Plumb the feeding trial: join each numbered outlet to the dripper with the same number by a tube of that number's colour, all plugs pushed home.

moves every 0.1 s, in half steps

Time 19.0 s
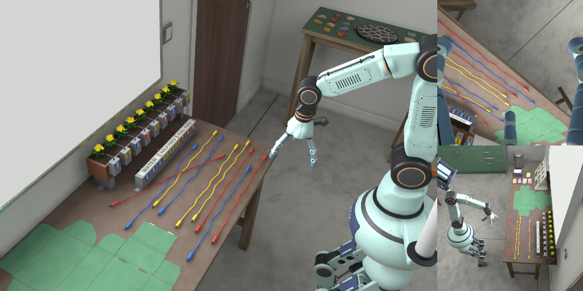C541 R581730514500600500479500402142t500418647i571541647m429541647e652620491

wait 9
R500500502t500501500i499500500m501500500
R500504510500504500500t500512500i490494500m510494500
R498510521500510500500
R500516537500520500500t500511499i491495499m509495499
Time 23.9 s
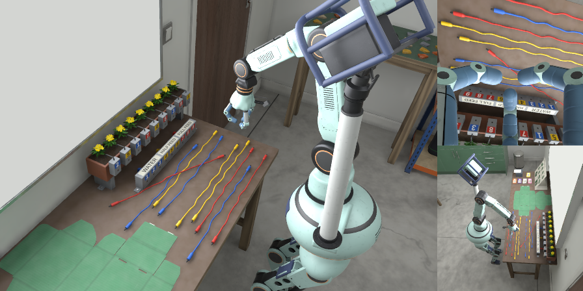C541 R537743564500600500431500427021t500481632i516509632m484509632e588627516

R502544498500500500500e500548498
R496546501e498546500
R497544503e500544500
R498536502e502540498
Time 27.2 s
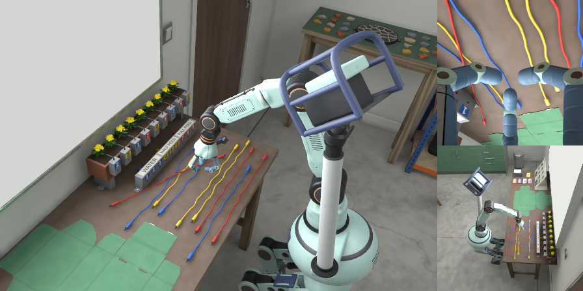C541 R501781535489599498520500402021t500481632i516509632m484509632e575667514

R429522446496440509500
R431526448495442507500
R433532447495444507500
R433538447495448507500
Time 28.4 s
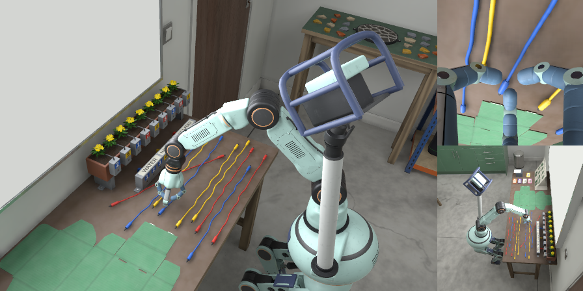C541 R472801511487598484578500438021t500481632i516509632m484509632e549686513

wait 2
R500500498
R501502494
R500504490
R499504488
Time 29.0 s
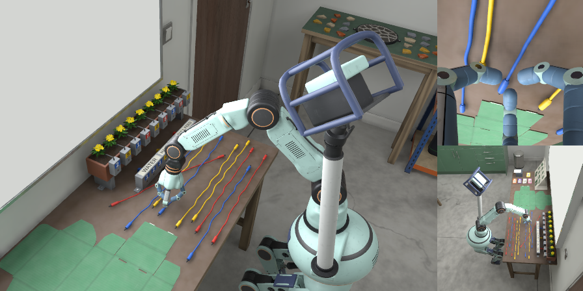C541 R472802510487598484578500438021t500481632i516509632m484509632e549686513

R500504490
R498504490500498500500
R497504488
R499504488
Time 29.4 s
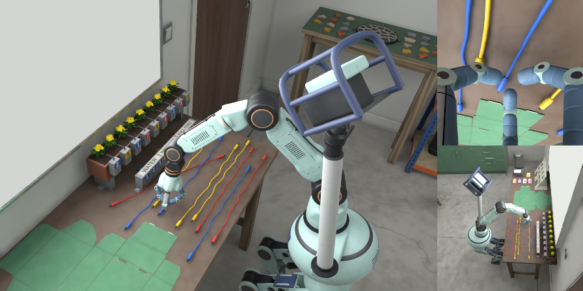C541 R472802508487598484579500438021t500481632i516509632m484509632e548687512

R500504490
R500504490
R498504490
R498506492
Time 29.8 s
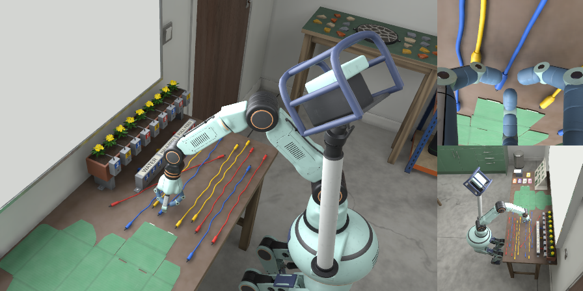C541 R472803505487598484579500438021t500481632i516509632m484509632e547687511

R499508496
R502510498
R500510498
R500512500
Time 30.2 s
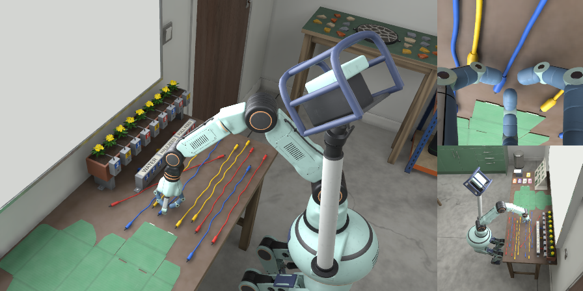C541 R472805505488598484579500438021t500481632i516509632m484509632e547688511

R500512500
R500510500
R500510500
R500510500
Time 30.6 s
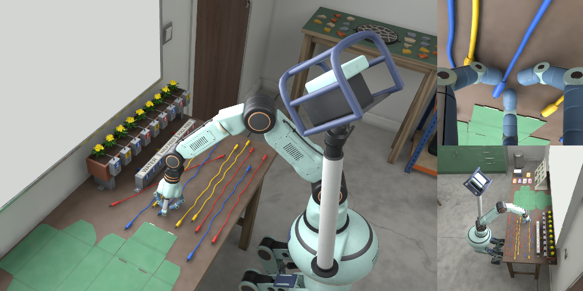C541 R472807505487598484579500438021t500481632i516509632m484509632e546689511

R500500500
hold
Ri502501502
hold
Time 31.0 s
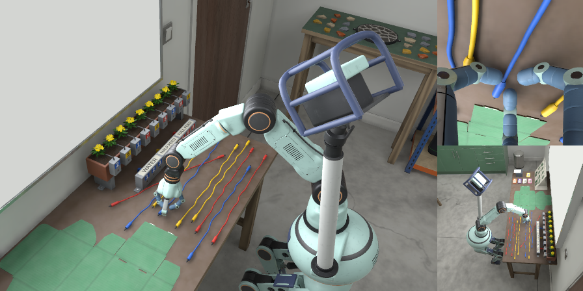C541 R472807505488598484579500438021t500481632i516509632m484509632e546689511

hold
hold
hold
R500502500
R500504500
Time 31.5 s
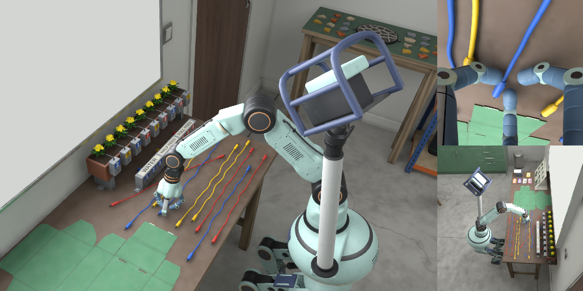C541 R472807505488598484579500438021t500481632i516509632m484509632e546689511

R500506500i502501502
R500508500
hold
hold
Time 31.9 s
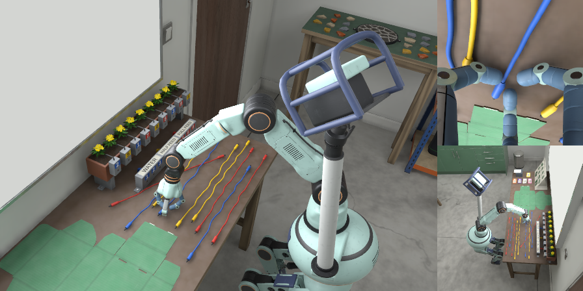C541 R472807505488598484579500438021t500481632i515509631m484509632e546689511

hold
R500502502500496502500t500498500i506503503m498501500
R501498506504494501500i506503504
R503490512508490500500i507503504m498501500
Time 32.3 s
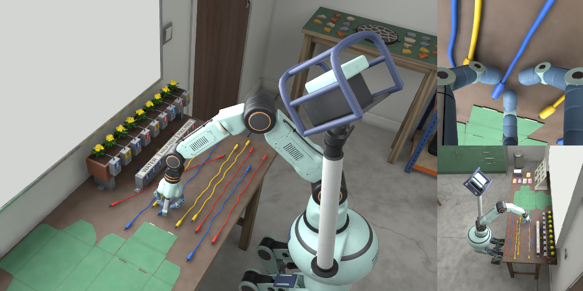C541 R472807506488598486581502441025t500479632i518511633m483510632e546689511

R503480516510486500500i506502503
R502474518512484499500i501500500
R502476516514484499500i498499498
R503484512510488500500i497499498
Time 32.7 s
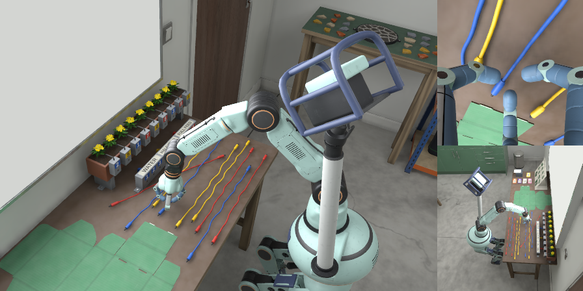C541 R473802509489599494587506451027t500479632i520511634m482510632e548686510

R502488508506492501500
R501494506
R500498502
hold
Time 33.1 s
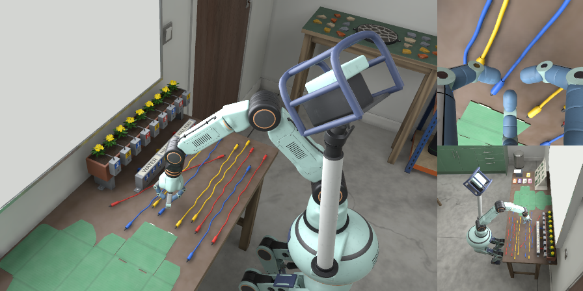C541 R473801510489599495588507453026t500479632i519511633m482510632e549685510

hold
R500502498
R499504494
R498506490
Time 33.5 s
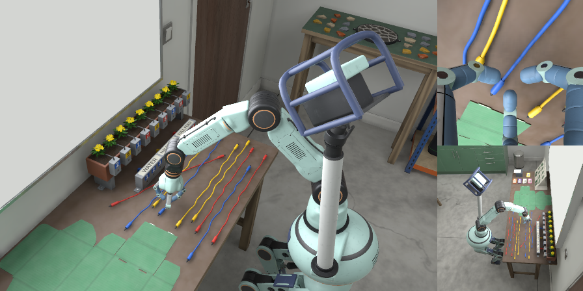C541 R473801510489599495588507453026t500479632i519511633m482510632e549685510

R498506490
R498504490
R498504490
R498506490
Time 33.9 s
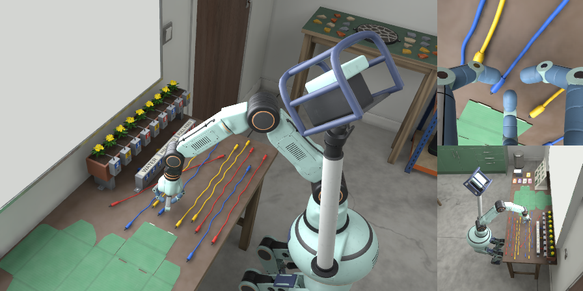C541 R472803507489599495588507453026t500479632i519511633m482510632e548686509

R498506490
R498506490
R498506490
R498508490
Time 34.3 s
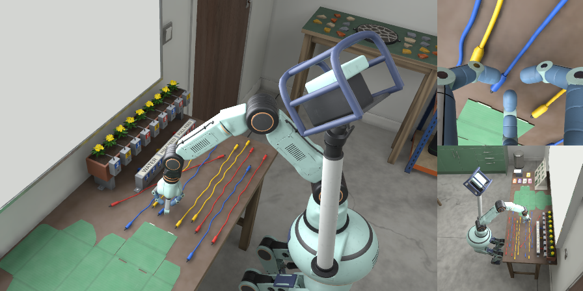C541 R472804505489599495588507453026t500479632i519511633m482510632e547687508

R498508490
R498506490
R498506492502500500500
R499508496
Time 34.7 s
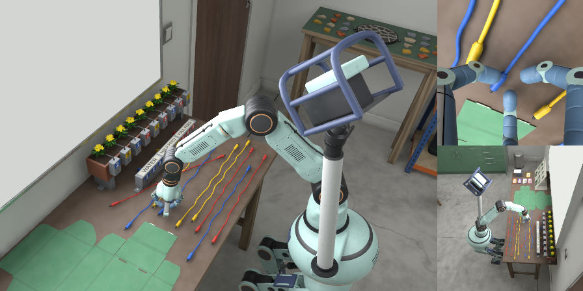C541 R471806503490599496588507453026t500479632i519511633m482510632e546688507

R500510498
R500510500
R500510500
R500510500
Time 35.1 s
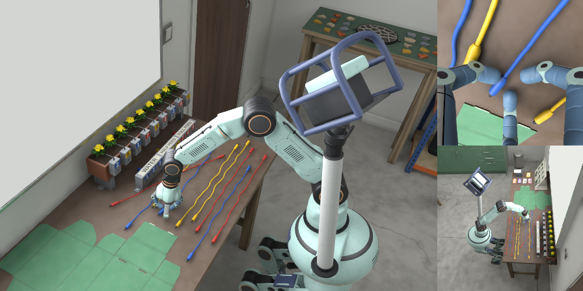C541 R471807503490599496588507453026t500479632i519511632m482510632e545689507

R500512500
R500500500
hold
hold
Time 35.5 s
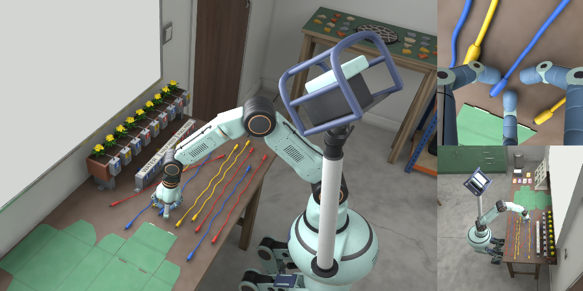C541 R471807503490599496588507453026t500479632i518511632m482510632e545689507

hold
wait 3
R500504500
R500506500
R500508498
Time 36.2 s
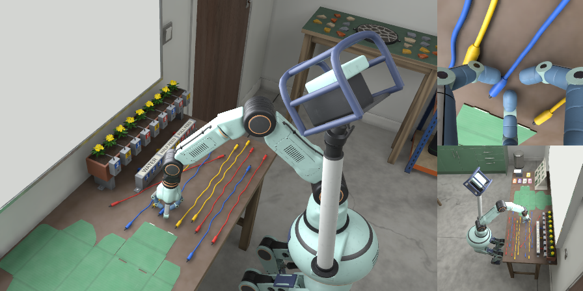C541 R471808504490599496588507453026t500479632i518510632m482510632e545689507

R500508498
R500508498i501501502
R498500500i501501503
hold
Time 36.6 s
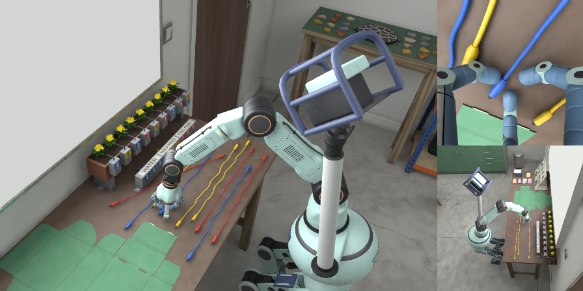C541 R472808504490599496588507453026t500479632i518510632m482510632e545689507

hold
Ri502501502
Ri502501502
hold
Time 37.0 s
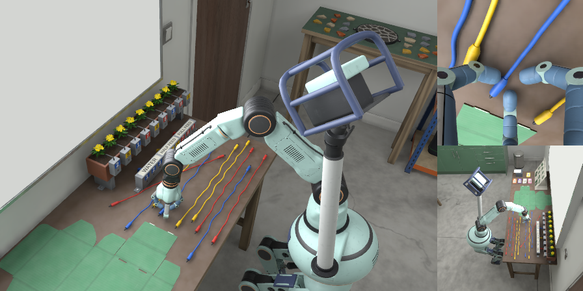C541 R471807504490599496588507453026t500479632i518511632m482510632e545689507

hold
R500500498498504500500
R500494500498510498500
R500484502497522497500i502501502
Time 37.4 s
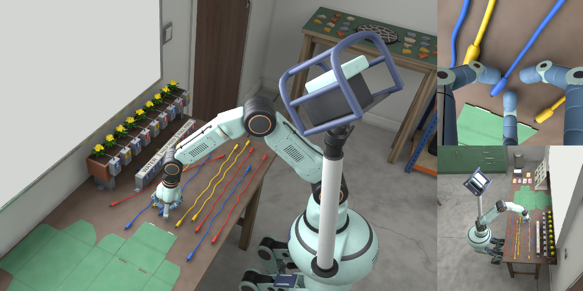C541 R471807503490599496586506450026t500479632i519511634m482510632e545689507

R501474504497534495500i500501500
R501468506494546493500i499500499
R502464508494554491500
R502466510492558492500i499499499
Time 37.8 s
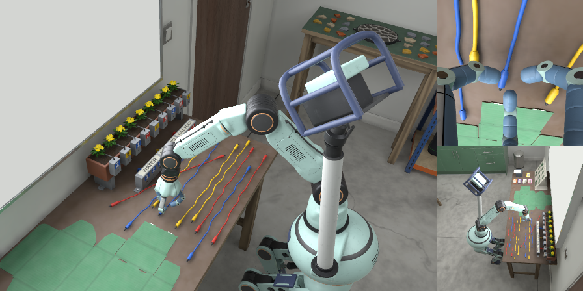C541 R472800505494600495566500425027t500479632i519511633m482510632e547687508

R503470514490560492500
R504482518490558494500
R503496516491556496500
R503510514491548496500
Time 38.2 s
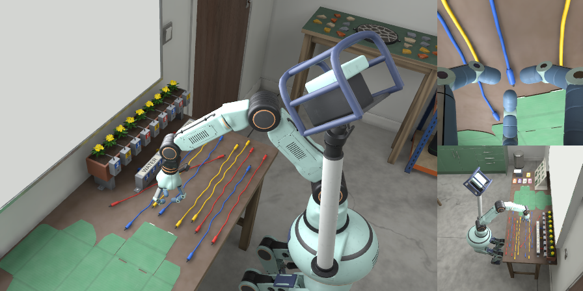C541 R473796508495599490527492404026t500479632i519511633m482510632e549686510

R502522510493538497500
R501524504496526499500
R500520500498512498500
R500512500498504500500
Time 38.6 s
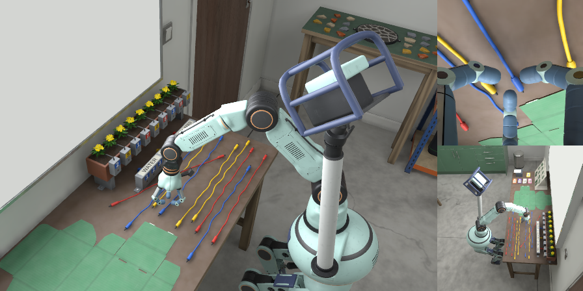C541 R473801509494599487506488401026t500479632i519511633m482510632e547687511

hold
hold
R500500500
hold
R498502498
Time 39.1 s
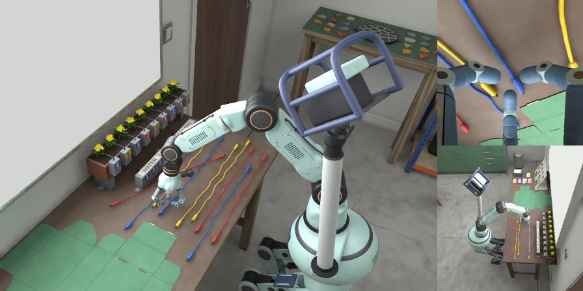C541 R473801509493599487506487401026t500479632i519511633m482510632e547687511

R493504497
R491504496
R491504496502502500500
R493506495
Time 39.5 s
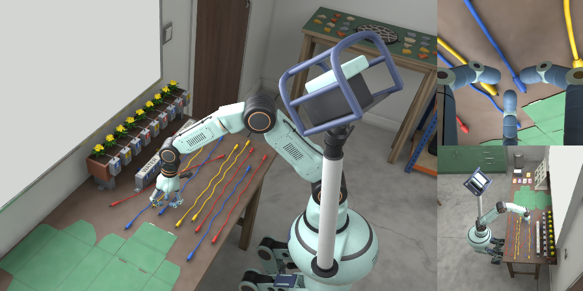C541 R471802508494599488505488401026t500479632i519511633m482510632e546689511

R490506494
R490506494
R493506495
R495508497
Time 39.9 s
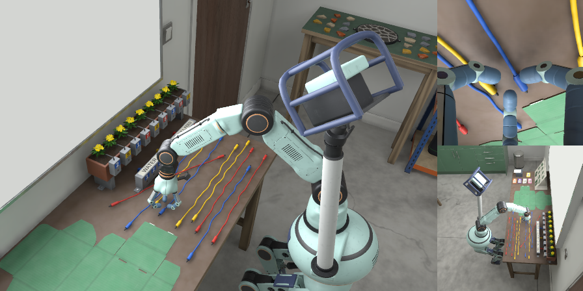C541 R469804507494599488505488401026t500479632i519511633m482510632e544690510

R496510499
R498512498
R500512500
R500510500
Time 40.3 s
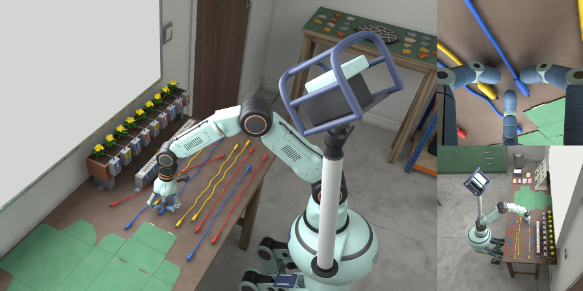C541 R469806507494599488505488401026t500479632i519511633m482510632e543692510

R500510500
R500512500
R500512500
R500500500t500499501
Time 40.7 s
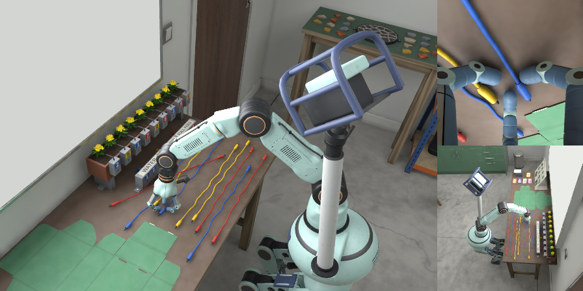C541 R469808507493599488505488401025t500480631i518511633m482510632e542693511

hold
Rt500498502
Rt500499501
hold
Rt500499501
Rt500504501i496497500m504498500
Ri495497500
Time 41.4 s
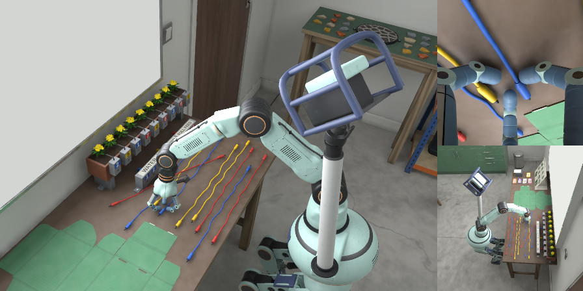C541 R469807507493599488505488401022t500481632i517509633m483510633e543692510

Rt500504500m504498500
Rt500504500i495497500m504497500
Rt500504500i495497500m504497500
Ri495497500m504497500
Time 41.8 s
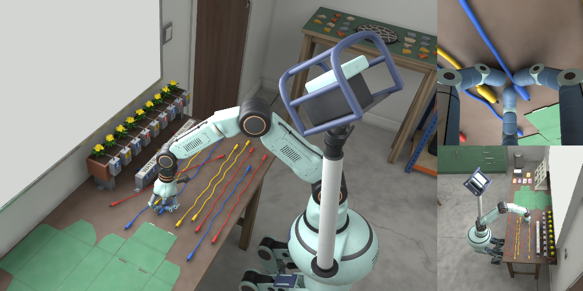C541 R469808507494599488505488401011t500486632i512506633m487507633e542692510

Rt500504500i495497499m505498500
Rt500504500i494497499m500501500
Rt500504500i499500499
Rt500505500
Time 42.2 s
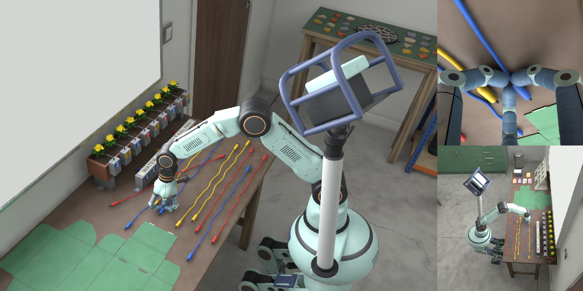C541 R469807507494599488505488401008t500490633i510506634m487507633e543692510

Rt500505500
Rt500505500
Rt500506499
Rt500506499
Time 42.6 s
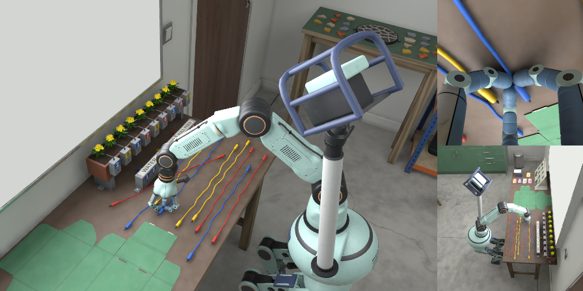C541 R469807507494599488505488401006t500495634i511507634m487507633e542692511

Rt500504499m501500499
Rt500508493i488492491m511494492
Rt500513489i481488484m518490486
hold
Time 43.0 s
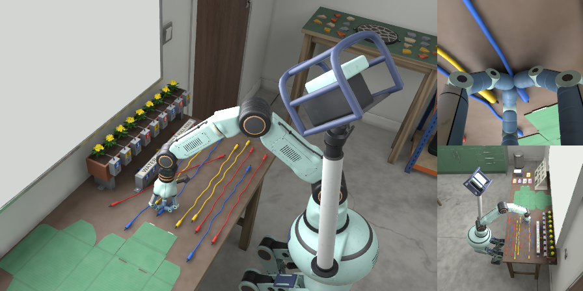C541 R469808507494599488505488401001t500497633i509508633m491505630e542692510

hold
hold
Rt500513489i482487484m515492488
Ri481487483
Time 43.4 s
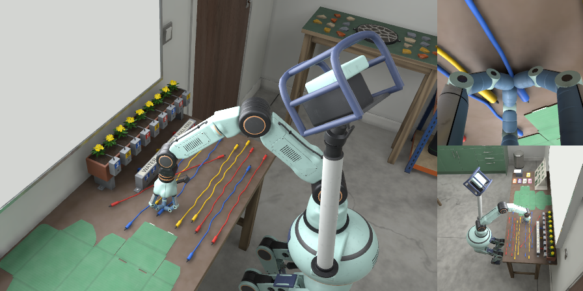C541 R469808507493599488505488401000t500497633i509508633m491504631e542692511

Rt500514488i481486482m516491486
Ri480486481m517491485
Rt500515487
Ri479485480m518490484
Rt500516486i479485479m519490483
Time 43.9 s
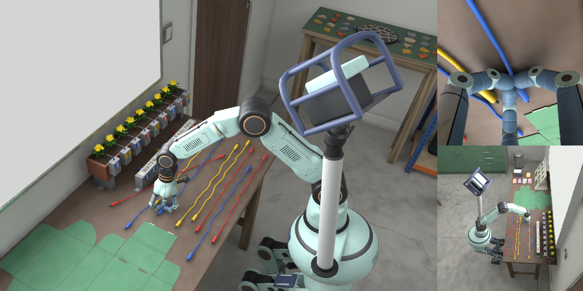C541 R469808507493599488505488401000t500497632i509508633m492504631e542692511

Ri478485478
Rt500517485i477484477m520489481
Ri477484476
Rt500518484i476484476m521489480
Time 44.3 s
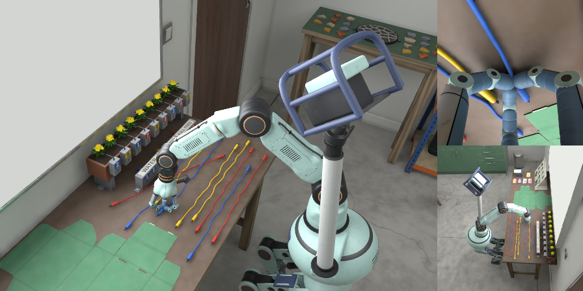C541 R469808507493599488505488401000t500497632i508508633m492504631e542692511

R500498500i476483475m521488479
R500494500t500518483i475483474m522488478
R500484500t500519482i475482473m522488477
R500474500i475482472m523488476
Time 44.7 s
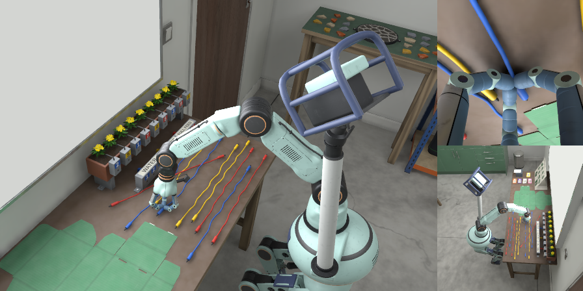C541 R469806507493599488505488401000t500498632i508508633m492504631e543692510

R502470500t500520481i474482471m523487475
R500470500i474481470m524487474
R500480500t500521480i473481469
Rt500520481i474481471m523487475
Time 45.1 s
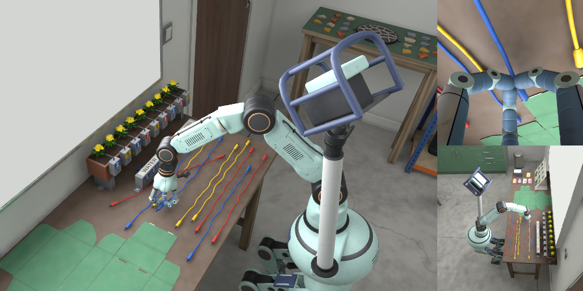C541 R469800507493599488505488401000t500498632i508508633m492504631e545689510

Rt500517485i478483477m520489481
Rt500513489i482486483m516491486
Rt500512490i483486485m514492488
Ri483486484
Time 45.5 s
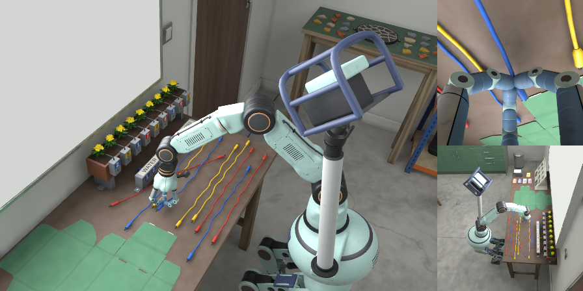C541 R469800507493599488505488401000t500498633i508508634m492504632e545689510

hold
Rt500513489m515492487
hold
hold
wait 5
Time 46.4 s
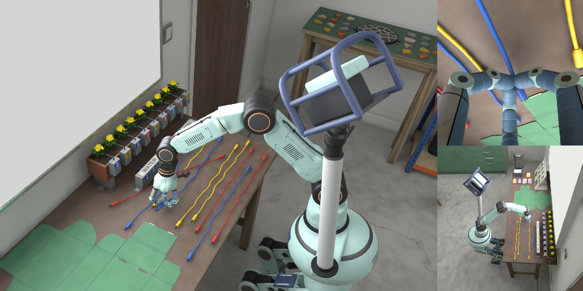C541 R469800507494599488505488401000t500497633i508509634m492504632e545689510

R501482496496502501500
R502462491493502504500
R503434485487504507500
R503408479482504510500
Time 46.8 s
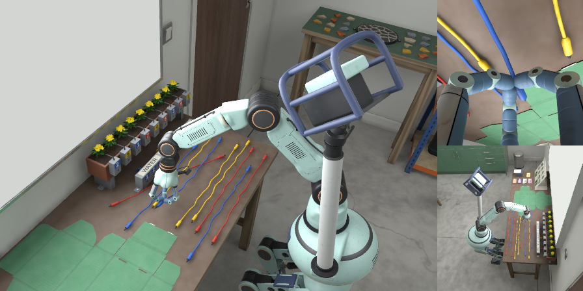C541 R469792505490598482504483402000t500497633i508509634m492504632e550685510

R505382474476506513500
R506366474474510514500t500514488i481485482m516491486
R505360476478516513500t500517486i478483478m519490482
R503356479480524513500t500519483i476482473m522488478
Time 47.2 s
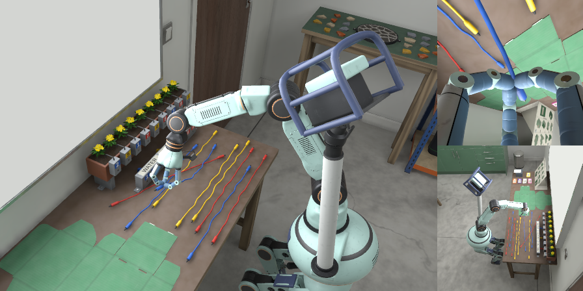C541 R470764499478592468499467406000t500498633i508509634m492504632e564673510

R501358477484530512500t500521480i473481469m524487474
R497358476488536511500t500523477i471479464m526486469
R487362470490540510500t500524474i470478460m528484465
R479370462490540510500
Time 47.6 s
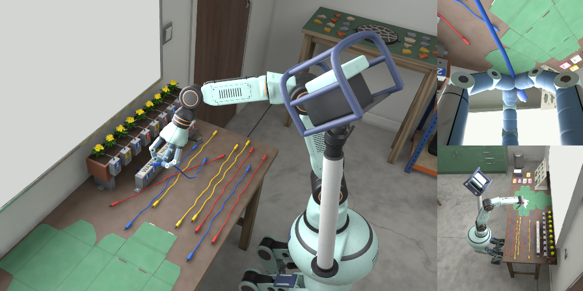C541 R468732494461586467478457413000t500498633i508509634m492504632e579665507

R468376448490542512500t500522477i472479464m526485469
R459384435491544516500t500524474i470478460m528484465
R451400425493542522500
R448414421494542528500
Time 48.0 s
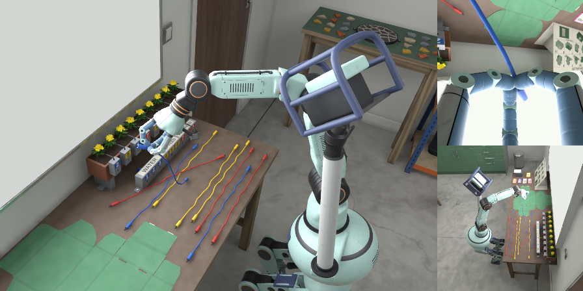C541 R459707480443579478458448426000t500498632i507509633m492504632e582663504

R448430421494540530500
R448440421494538530500
R447450428494538530500
R451460435496538530500
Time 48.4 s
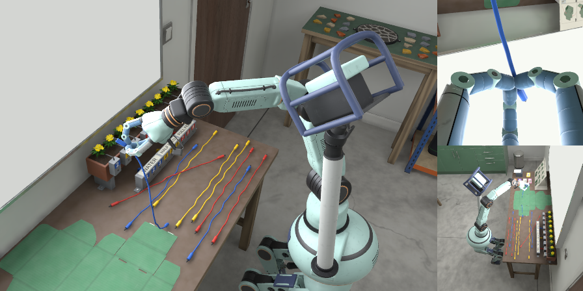C541 R447693464423564495450436441000t500498632i507509633m492504632e577665497

R455466444496540528500
R460470458495542526500
R467480479494546518500
R475490499490550508500
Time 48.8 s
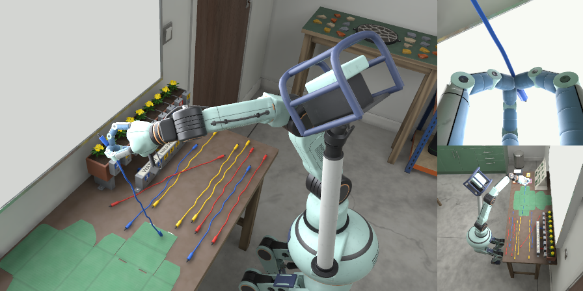C541 R439686455416551519446426460000t500498632i507509633m492504632e566672485

R490504529487550499500
R503516552488546490500
R518526572486544485500
R527536586486542483500
